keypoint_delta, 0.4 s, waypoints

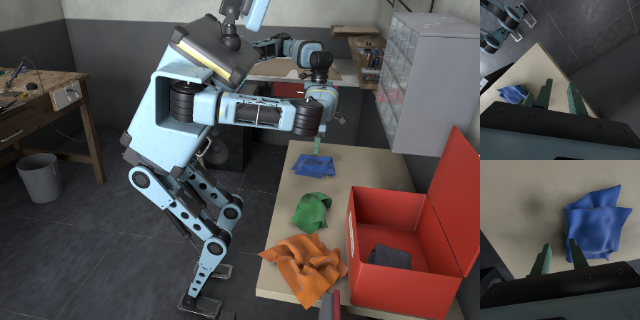R 298 628 1214, -2 100 -5, -22 -5 -97, 35. L 320 537 1388, -1 99 -11, 89 6 46, 30. Base. Camera 672, 0 49 87, 100 0 0

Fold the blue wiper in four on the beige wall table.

R489454458504496513504503513 L500500500 B500500500
